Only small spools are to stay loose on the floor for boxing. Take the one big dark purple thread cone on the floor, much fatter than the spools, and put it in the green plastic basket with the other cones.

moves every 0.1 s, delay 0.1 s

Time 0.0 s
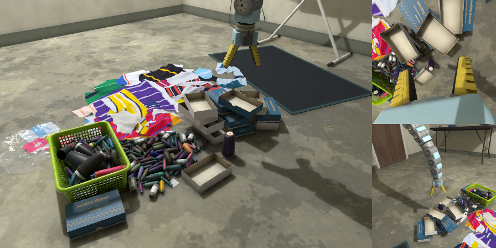C534 R554596490500600500599500510092e574481472

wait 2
Re505503498
Re509505497
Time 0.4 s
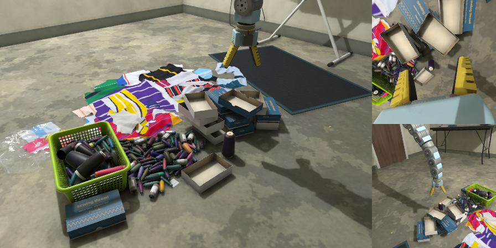C534 R554596490500600500599500510092e574481472

Re509506496
Re508506496
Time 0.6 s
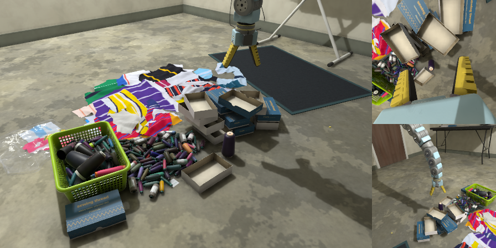C534 R554596490500600500599500510092e576482471

Re508506495
Re508506494
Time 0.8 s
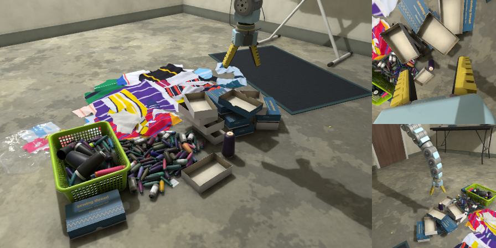C534 R554596490501600500599499510092e577483470

Re508507494
Re508508493
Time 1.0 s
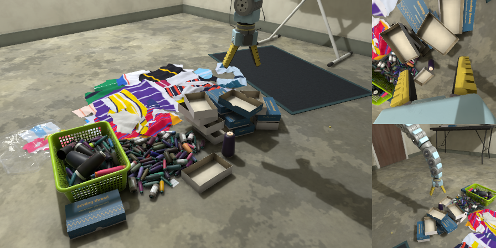C534 R554596490500600500599500510092e579484469

Re507508492
Re506508491
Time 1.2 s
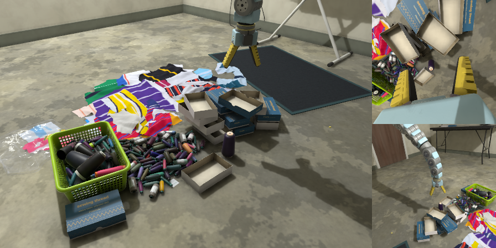C534 R554596490500600500599499510092e581486467

Re505509490
Re504510488
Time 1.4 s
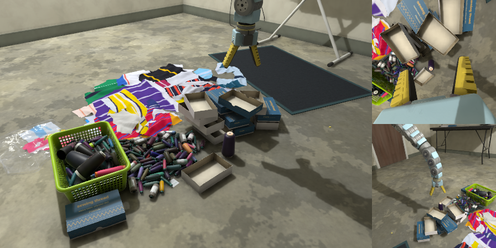C534 R554596490500600500599500510092e582488465

Re503510488
Re501510487
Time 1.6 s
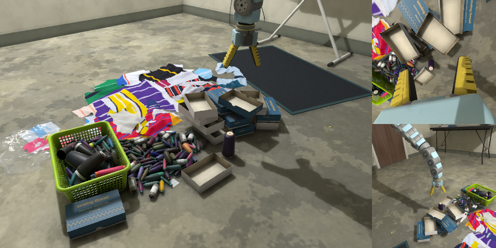C534 R554596490500600500599500510092e583490463

Re499510487
R499500501e498510486
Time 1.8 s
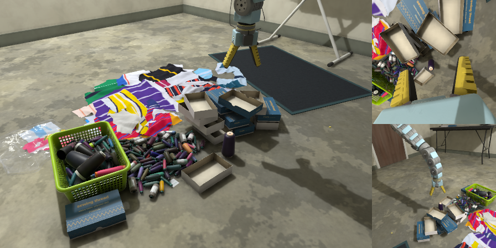C534 R554596490500600500599500510092e583492460

Re496511484
Re495510485
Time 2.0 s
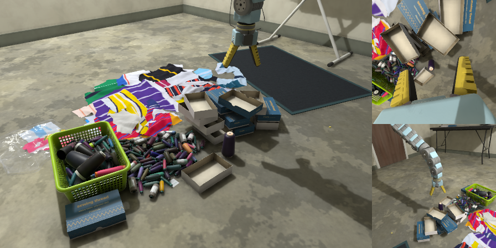C534 R554596490500600500599500510092e583494457

Re495508488
Re494508489
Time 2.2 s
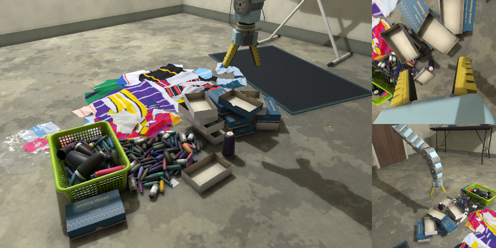C534 R554596490500600500600500510092e582496454

Re494508489
hold
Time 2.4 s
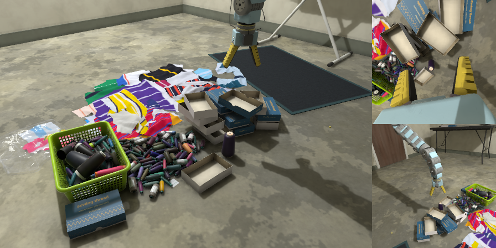C534 R554596490500600500599500510092e581498452

Re496506492
Re495508491
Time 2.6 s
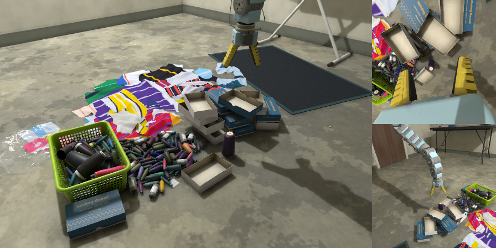C534 R554596490500600500599500510092e580499450

R499500499
Re497506494
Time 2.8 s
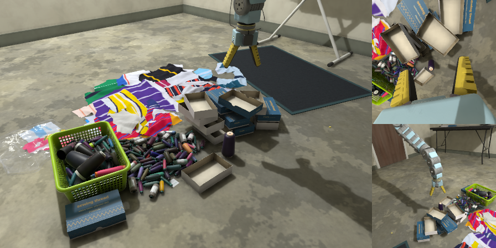C534 R554596490500600500600500510092e579501448

hold
Re497505495
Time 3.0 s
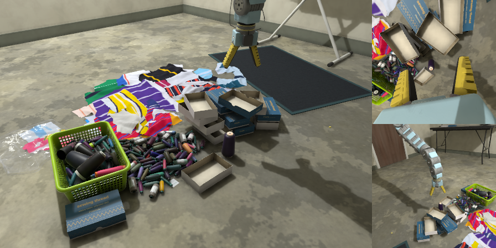C534 R554596490500600500599500510092e579502447

hold
Re499504496
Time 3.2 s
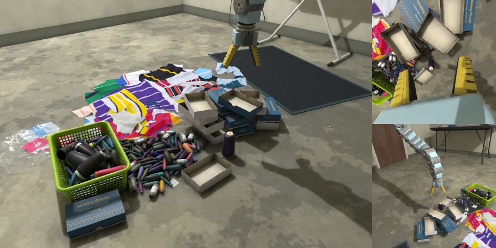C534 R554596490500600500600500510092e578503446

hold
Re500505498
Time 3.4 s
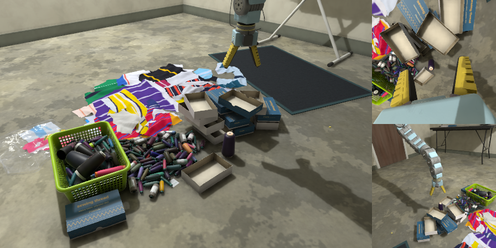C534 R554596490500600500599500510092e578504446

hold
hold
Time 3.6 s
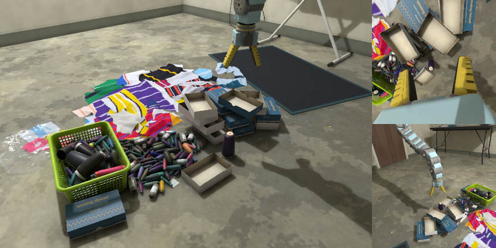C534 R554596490500600500599500510092e578505445

Re501504498
hold
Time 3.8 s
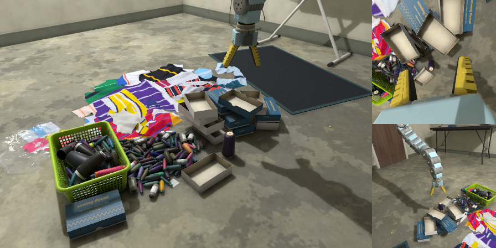C534 R554596490500600500599500510092e578505445

hold
Re502503500
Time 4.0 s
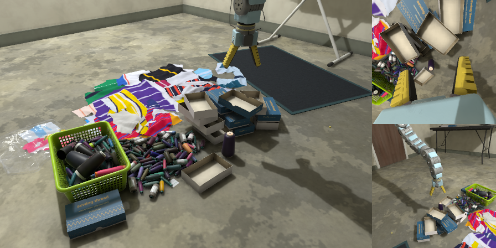C534 R554596490500600500599500510092e579506444

hold
hold
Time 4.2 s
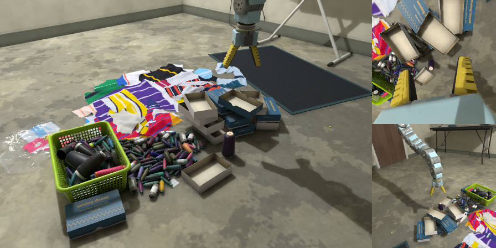C534 R554596490500600500599500510092e579507444

Re503503501
hold
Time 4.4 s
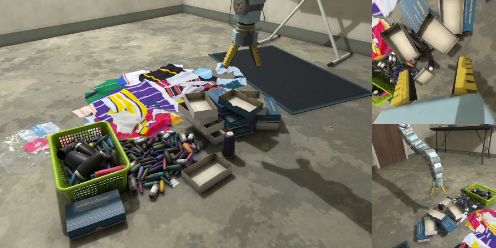C534 R554596490500600500599500510092e579507444

hold
Re504502501
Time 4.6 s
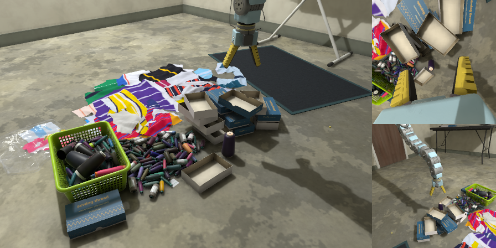C534 R554596490500600500599500510092e580507444

hold
hold
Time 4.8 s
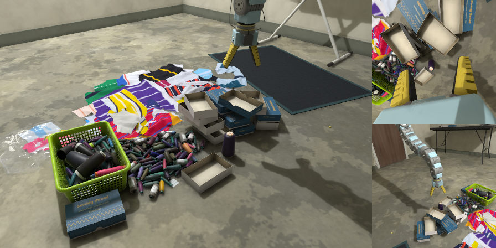C534 R554596490500600500599500510092e580508445

hold
Re504500503
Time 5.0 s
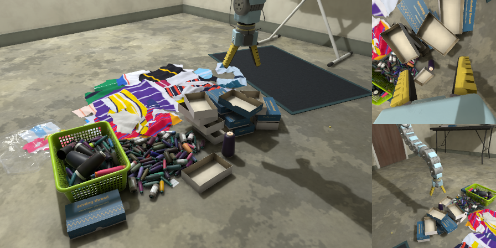C534 R554596490500600500599500510092e581508445

Re504499503
Re505499504
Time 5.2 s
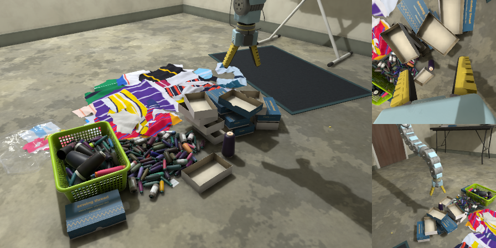C534 R554596490500600500599500510092e581508445

Re506498505
Re507497506
R502501497500501500500e510500503
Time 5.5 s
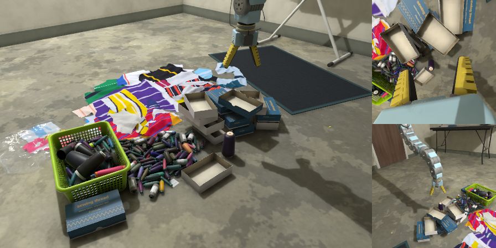C534 R554596490500600500599500510092e581508445

R509505489501503500500e518507493
R517508481503505499500e526513480
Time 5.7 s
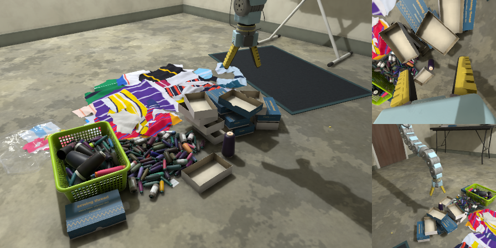C534 R554597489500600500600500509092e581508445

R526514470503507499500e530520467
R530517464503509499500
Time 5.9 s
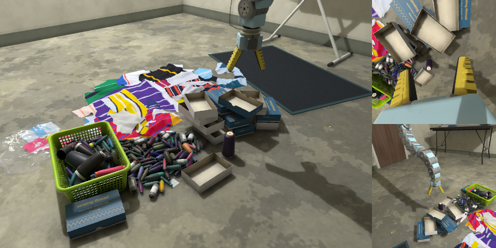C534 R559599484501600503600499505092e587511441

R531519461503510499500
R532519460503510499500
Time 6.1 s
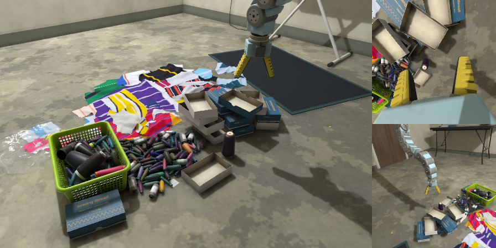C534 R565602476502600505600498497092e594515432

R533519461504510499500
R534519461504511499500
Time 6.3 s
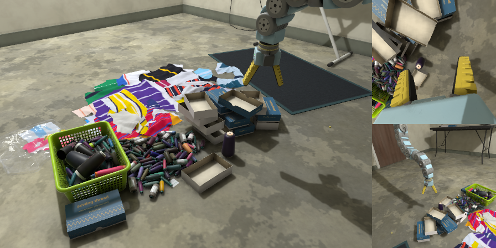C534 R572606467503600507599497490092e601519423

R532519461504510499500
R532519462504510499500
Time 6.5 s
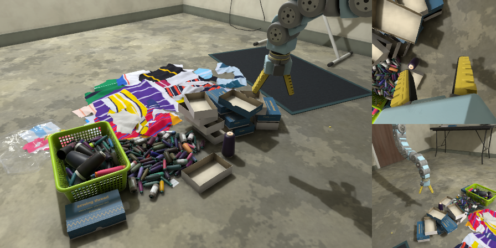C534 R580610459505599510598497482092e608523413

R532518461503510499500
R532518461503510499500
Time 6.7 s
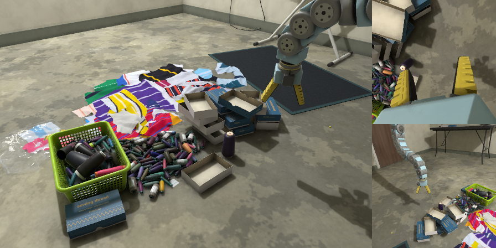C534 R587615450507599512597497474092e614525404

R531518463504510498500e517506459
R532518462504510498500e515505458
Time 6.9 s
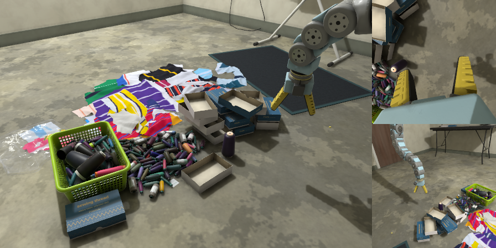C534 R594618442508599514594497467092e619526396

R532518461504510499500e515503460
R533518461504510499500e514502462
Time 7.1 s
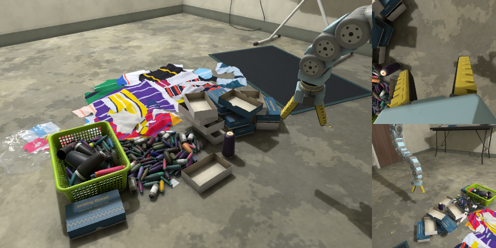C534 R600622434511598517591497459092e622527387

R532518461503510499500e512501464
R530517462504510499500e510501466
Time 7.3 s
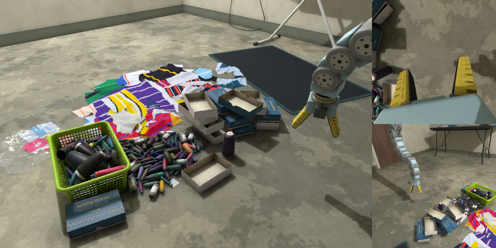C534 R608627425513597518588497452092e625528378

R532517462504510499500e509501466
R533518461503509499500e506501468
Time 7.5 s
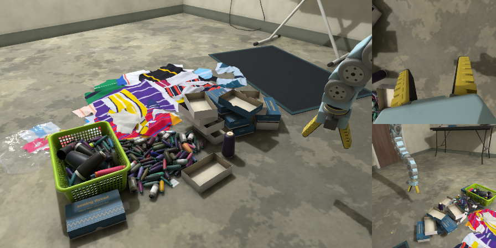C534 R615630417515597520584498446092e627528371

R532518462504509499500
R529516465504510499500
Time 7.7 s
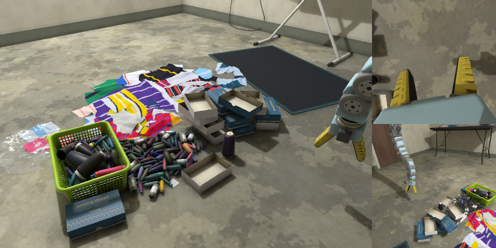C534 R622635408518596521580498440092e629528364

R524512471502508499500
R516508481502505499500
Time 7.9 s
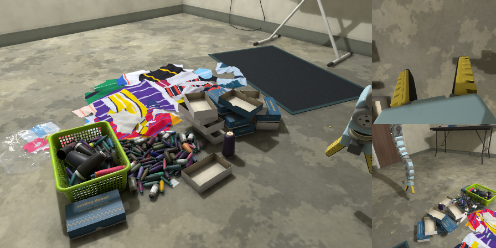C534 R628638400520596522575500434092e629529358

R508504492
hold
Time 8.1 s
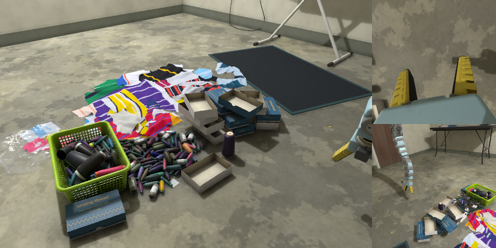C534 R631639397521595523573500432092e629529355

hold
R501500500
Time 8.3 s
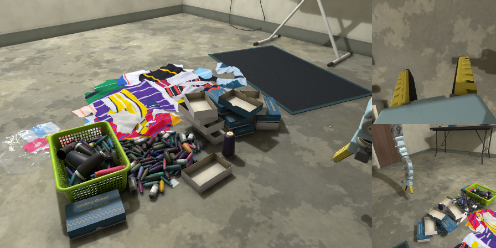C534 R631639397521595523573500432092e629529355

hold
hold
